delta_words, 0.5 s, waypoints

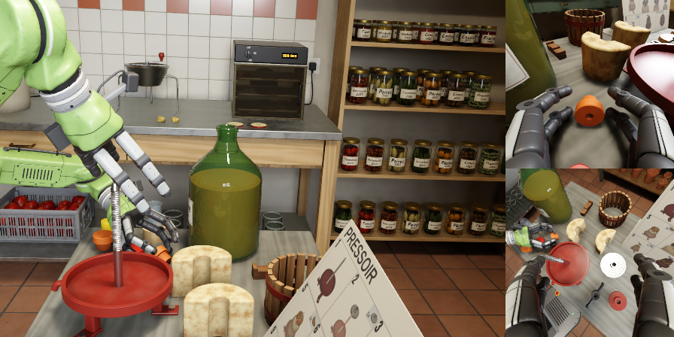R -173 253 696, 34 85 40, 67 8 -74, 126, tips 18 -74 147, 18 74 147, -18 74 147, -18 -74 147. L -179 519 989, 73 50 -47, -54 0 -84, 52, tips 18 34 147, 18 -34 147, -18 -35 147, -18 34 147. Camera 564, 2 31 95, 100 -5 0

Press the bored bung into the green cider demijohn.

R right 0 tipaway 0 L down 3 tipaway 0 close 52t500464487i500548480m500548479r500452478
